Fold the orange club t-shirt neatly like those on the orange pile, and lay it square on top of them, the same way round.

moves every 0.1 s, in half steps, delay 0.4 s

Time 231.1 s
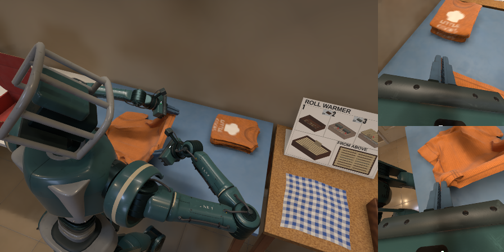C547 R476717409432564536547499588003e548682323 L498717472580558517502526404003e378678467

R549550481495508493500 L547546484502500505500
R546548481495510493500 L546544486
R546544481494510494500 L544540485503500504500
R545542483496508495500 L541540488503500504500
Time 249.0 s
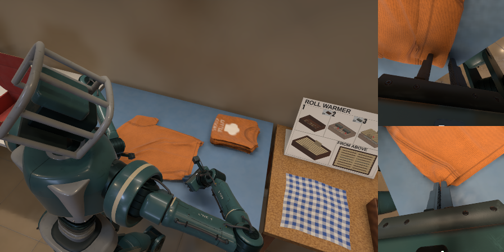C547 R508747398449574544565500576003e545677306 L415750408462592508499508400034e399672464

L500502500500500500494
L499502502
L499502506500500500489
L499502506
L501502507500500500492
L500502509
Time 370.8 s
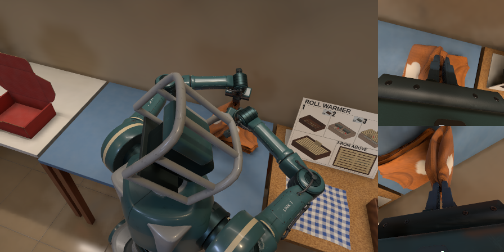C547 R559700447494575566411466531006e596666344 L569701483517585549595500468008e485657448

R503502499
R500500500
hold
hold
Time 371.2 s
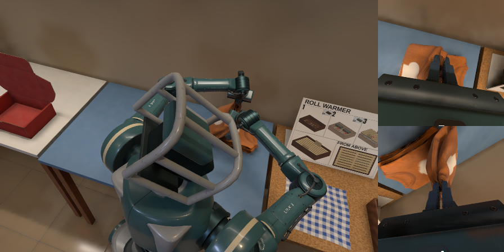C547 R562702446495574567411466531006e598667342 L572704482517585550595500468008e488658447

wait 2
R504506500 L504506500
R510510498503500499500 L510510498
R514516499 L514516499503500499500
R513516498 L515516497
R517518498503500499500 L515520497
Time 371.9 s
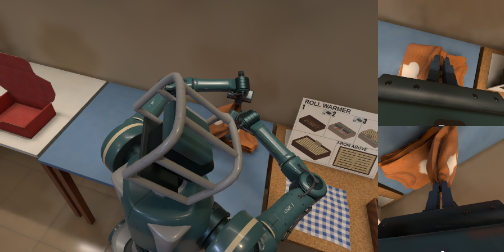C547 R562702446494574567411466531006e598667342 L572704482517585550595500468008e488658447

R520520497503502499500 L517520498503500499500
R520522497503502499500 L519522499
R520524497 L522522498503502499500
R522524498503500499500 L522524498503500499500
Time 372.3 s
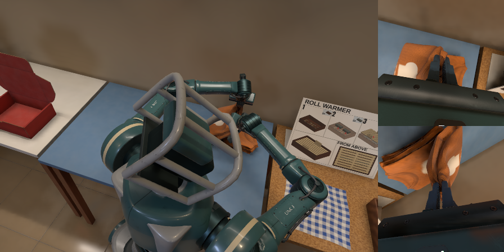C547 R565705446495573568411466530006e599669341 L575707481517584551595500468008e490660446

R524524497 L522524496503500499500
R522524496 L522524496503500499500
R522524496 L522526496503500499500
R522526496503502499500 L522526496503500499500
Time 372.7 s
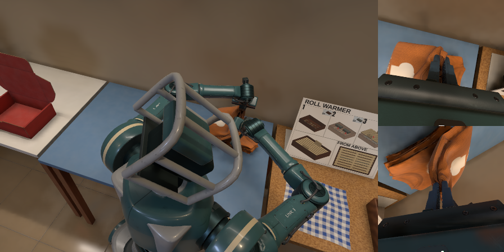C547 R569710445496572569411466531006e600672338 L579712481518583552595500467008e494662444

R524526497 L522524496503500499500
R522526496 L522524498504500497500
R522524496 L522526496
R521526495 L520526497503502499500
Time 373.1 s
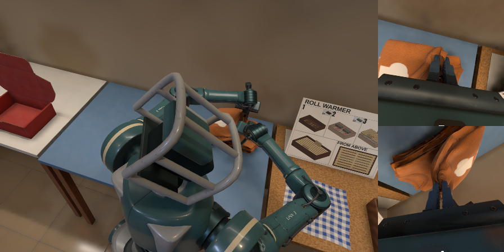C547 R574715445496572570411466530006e601675336 L584717480518582554595500468008e499665441

R520524497 L518524496
R517522498503502499500 L517524498502500501500
R517522498 L517524498
R515522497 L515522497503500499500
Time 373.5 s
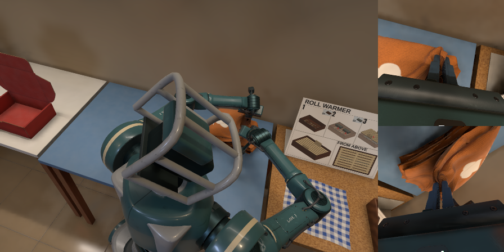C547 R579721444497571570411466530006e602677333 L588722480519581555595499468008e504668438

R514520496 L513520498
R511516497 L510516498
R510514498 L511514497
R507510499
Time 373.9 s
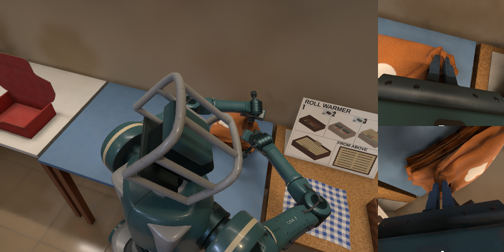C547 R583726443498570571411466531006e602680332 L592727479519581556595500468008e508671433

L503504499
hold
hold
hold
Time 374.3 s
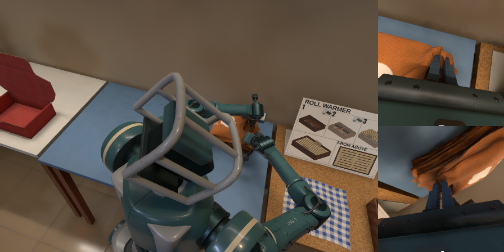C547 R585729443498570571411466531006e603682331 L594731479519580557595500468008e511673430

R500502500 L500504500
R503506499 L502506501
R503508499 L503508499
R503508499 L503508499
R503506499 L503508499
R503504499500500500507 L503506499500500500506
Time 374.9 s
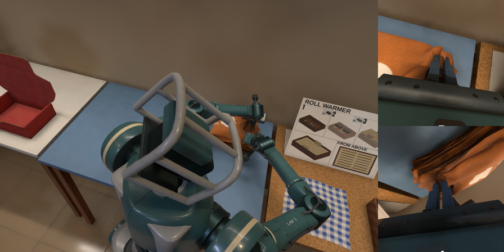C547 R585730443498570571411466531007e603682331 L594731479520580557595500468008e512673430

R505502498 L505504498
R507502499500500500513 L507502499500500500508
R508502498 L508500498
R508502498500500500508 L508500498500500500508
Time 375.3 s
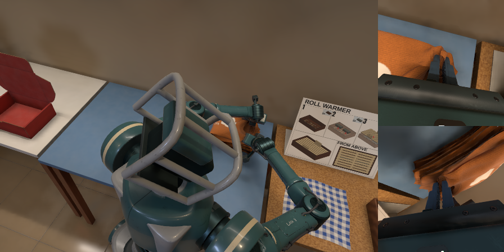C547 R585731442498570571411466531007e602683330 L595732478519580557595500468009e512674429

R508500498 L509500496
R508500498500500500508 L509500496500500500508
R508500498 L508500498
R508500498500500500506 L508498498500500500506
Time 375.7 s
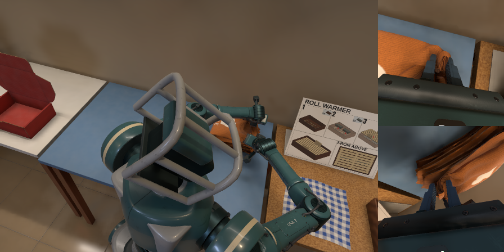C547 R587731442498570571411466531026e603683330 L596733478519580557595500468026e514674427

R508498498 L508498498
R507498499 L508498498
hold
hold
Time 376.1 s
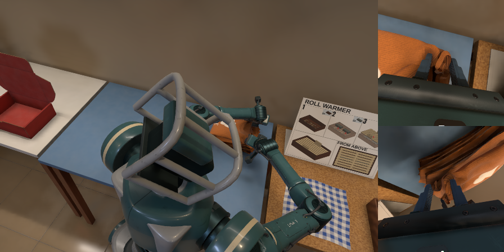C547 R589731441498570571411466531042e603682329 L598732477519580557595500468042e517675424

hold
hold
R499494497 L500494500
R499488497 L499488497
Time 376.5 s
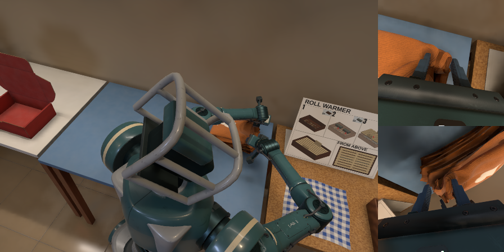C547 R590731441498570571411466531044e604682329 L599732477519580557595500468044e519674421

R500482496 L497482496
R498482495 L496480498
R497478494 L497478496
R497476494500500500503 L496476495500500500503
R498474492 L496474495
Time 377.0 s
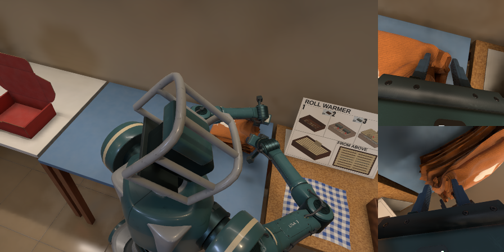C547 R590729441498570571411466531044e604682328 L599730476520580557595500467044e518674422

R498476492 L496474495
R497476494 L496476495
R496476495 L496476495
R497478494 L496478495
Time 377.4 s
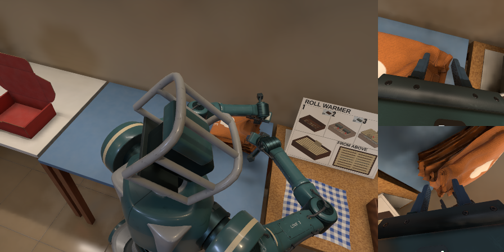C547 R589725439498570571411466531047e605680327 L598726476520580557595500467047e516671426

R497480494500500500503 L496480495500500500503
R498484495 L497482496
R499486497 L496486498
R499492497 L498492499
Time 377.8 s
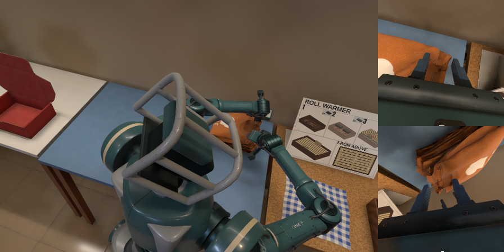C547 R588720438498570571411466531047e606677326 L597720475519580557595500468047e514668429

hold
hold
hold
hold
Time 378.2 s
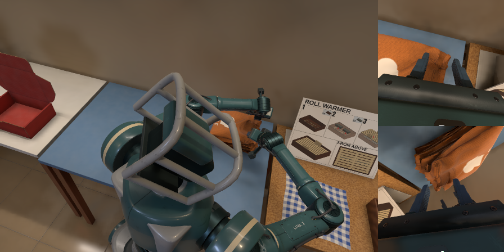C547 R588716437498570571411466531050e607675325 L597717474520580557595500467050e512666430

hold
R492492494501500498504 L494490494500500500504
R483486484500500496509 L486478488500500500509
R478480477 L479468484
R475478471497500496506 L475466482500500500506
R471478469498500495500 L473464479
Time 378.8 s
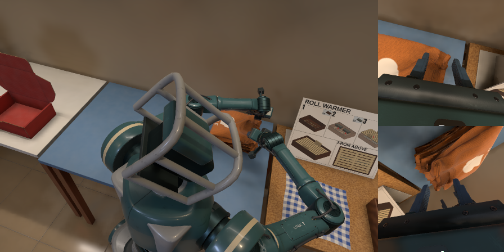C547 R588716437498570571411466531050e607675325 L597717474519580557595500468050e512666430

R468478467498500495507 L468464474500500500506
R466480466497500494500 L465462472e469472524
R463482462497500494506 L463464471500500500507
R461486463497498494500 L461466470
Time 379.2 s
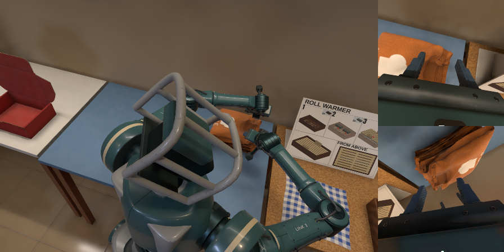C547 R583712432500570571410469531065e608673322 L592711470520580557595500467065e507663435

R459490462498498495507 L460468469497500501507
R459490462498500495500 L458468469
R459492462497500494506 L458470469500500500506
R460492465497500494500 L458474469
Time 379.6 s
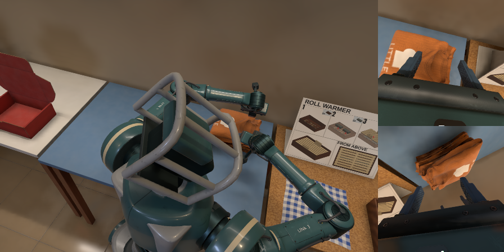C547 R575708424503572570409473532078e610671320 L585703464520579557594500467078e500658441

R460494465498500495505 L459478471499498502505
R462496469498500495500 L460480472
R466496471497500496503 L464482474500500500504
R468498474497500496500 L469486477
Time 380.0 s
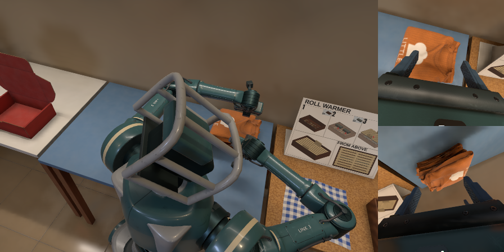C547 R566706416506572569408478532091e610669320 L576696458520579557594499467091e493654445

R475498480 L474490481
R486500488 L483496489
hold
hold
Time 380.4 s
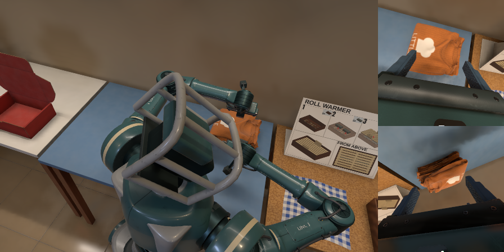C547 R559705410509573568407481532099e609668322 L568692452520580557595499467100e487652447

L502500501
hold
hold
hold
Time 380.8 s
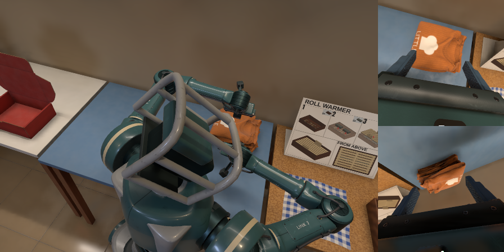C547 R556704408509573568407482532099e609668323 L565691450520580557595500467100e485651448

hold
hold
hold
hold
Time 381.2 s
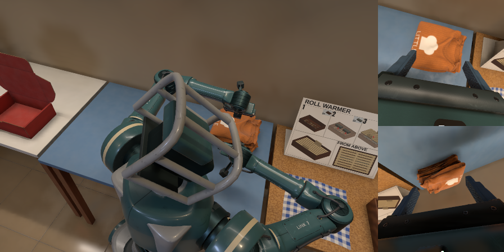C547 R556705408509573567407482532099e609668323 L565691450520580557595500467100e485651448

hold
hold
hold
hold
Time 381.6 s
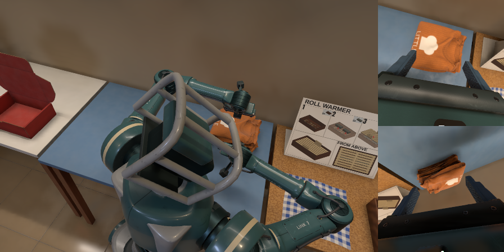C547 R556705408509573567407482532099e609668323 L565691450520580557595500467100e485651448

done
